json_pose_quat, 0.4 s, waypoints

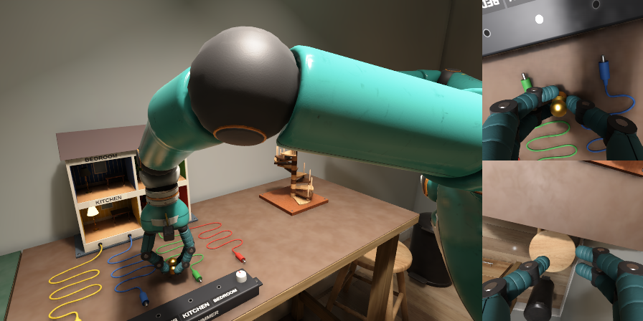R 447 -299 938, 0 0 -100, 100 4 0, 30, tips 0 -24 145, 12 23 146, -12 23 146. L 525 436 824, 0 -1 -100, 49 87 0, 8, tips 0 12 145, 12 -12 146, -12 -14 146. Base. Camera 99 666 1183, 66 -69 -29, -73 -69 -2
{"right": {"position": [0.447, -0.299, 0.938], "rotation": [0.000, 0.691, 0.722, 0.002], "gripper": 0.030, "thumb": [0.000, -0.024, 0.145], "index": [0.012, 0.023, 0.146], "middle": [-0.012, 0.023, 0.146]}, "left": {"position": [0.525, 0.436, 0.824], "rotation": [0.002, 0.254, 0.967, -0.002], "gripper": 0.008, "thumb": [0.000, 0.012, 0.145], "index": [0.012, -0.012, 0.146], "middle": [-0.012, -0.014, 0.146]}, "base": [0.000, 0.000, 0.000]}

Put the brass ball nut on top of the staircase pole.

{"right": {"position": [0.447, -0.300, 0.938], "middle": [-0.012, 0.022, 0.147]}, "left": {"position": [0.534, 0.296, 0.911], "rotation": [0.004, 0.154, 0.988, -0.002], "gripper": 0.000, "thumb": [0.000, 0.004, 0.142], "index": [0.012, -0.006, 0.144], "middle": [-0.012, -0.009, 0.145]}}
